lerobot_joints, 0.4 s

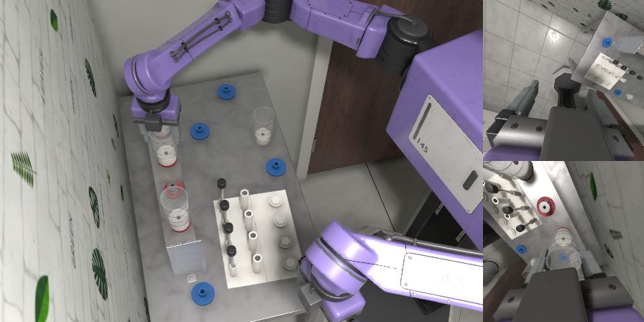R joints 98 57 83 78 -49 -111 -1, 573 -382 1032, 0 0 -100, 85 -53 0, 56. L joints 147 26 46 93 -12 -97 72, 492 144 1184, 0 0 -100, 0 -100 0, 94. Torso joints 794. Base. Camera 719 318 2020, -24 -48 -85, -90 44 0
{"right_j1.pos": 98.2, "right_j2.pos": 56.9, "right_j3.pos": 83.2, "right_j4.pos": 77.9, "right_j5.pos": -49.4, "right_j6.pos": -111.4, "right_j7.pos": -1.3, "right_grip.pos": 60, "left_j1.pos": 146.9, "left_j2.pos": 26.1, "left_j3.pos": 45.7, "left_j4.pos": 93.3, "left_j5.pos": -11.6, "left_j6.pos": -96.9, "left_j7.pos": 72.0, "left_grip.pos": 100, "t1.pos": 793.6, "forward.pos": 0.0, "left.pos": 0.0, "turn_left.pos": 0.0}

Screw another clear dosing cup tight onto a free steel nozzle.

{"right_j1.pos": 104.3, "right_j2.pos": 55.6, "right_j3.pos": 74.3, "right_j4.pos": 77.2, "right_j5.pos": -47.4, "right_j6.pos": -107.6, "right_j7.pos": 54.3, "right_grip.pos": 57, "left_j1.pos": 146.8, "left_j2.pos": 25.9, "left_j3.pos": 45.8, "left_j4.pos": 92.8, "left_j5.pos": -11.3, "left_j6.pos": -97.3, "left_j7.pos": 72.0, "left_grip.pos": 100, "t1.pos": 791.9, "forward.pos": 0.2, "left.pos": 0.0, "turn_left.pos": 0.0}
